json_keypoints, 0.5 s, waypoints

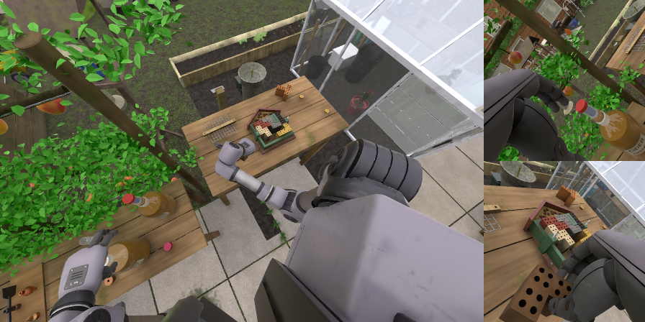R 353 -351 194, 0 0 -100, -13 -99 0, 25, tips 15 26 124, 22 66 125, 5 66 125, -12 43 56, -28 40 51. L 480 201 422, 34 -2 -94, -63 74 -24, 72, tips 15 -4 124, 24 -90 126, 5 -90 125, -11 -40 66, -27 -38 59. Base. Head -60 69. Camera 188 -48 954, 18 -31 -93, -87 -50 0
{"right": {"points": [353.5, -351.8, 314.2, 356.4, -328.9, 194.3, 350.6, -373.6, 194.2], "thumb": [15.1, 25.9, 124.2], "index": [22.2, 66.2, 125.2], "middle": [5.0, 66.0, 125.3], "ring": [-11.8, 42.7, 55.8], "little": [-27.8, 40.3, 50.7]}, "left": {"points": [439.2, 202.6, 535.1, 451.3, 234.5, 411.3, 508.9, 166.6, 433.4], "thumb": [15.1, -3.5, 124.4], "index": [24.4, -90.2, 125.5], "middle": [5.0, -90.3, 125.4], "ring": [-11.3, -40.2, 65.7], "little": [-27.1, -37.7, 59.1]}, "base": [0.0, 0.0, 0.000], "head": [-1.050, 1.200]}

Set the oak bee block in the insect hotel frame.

{"right": {"points": [351.8, -352.0, 314.5, 338.8, -343.1, 194.6, 364.0, -360.3, 194.5], "thumb": [18.1, 53.8, 114.6], "index": [21.2, 52.5, 120.7], "middle": [5.0, 52.3, 120.0], "ring": [-11.6, 42.4, 56.1], "little": [-27.4, 39.5, 51.2]}, "left": {"points": [438.7, 202.5, 534.8, 450.9, 234.4, 411.0, 508.4, 166.6, 433.1], "thumb": [15.0, -3.8, 124.4], "index": [24.0, -90.0, 125.5], "middle": [5.0, -90.1, 125.4], "ring": [-11.4, -40.2, 65.8], "little": [-27.4, -38.1, 59.0]}, "base": [-0.1, 0.0, 0.000]}
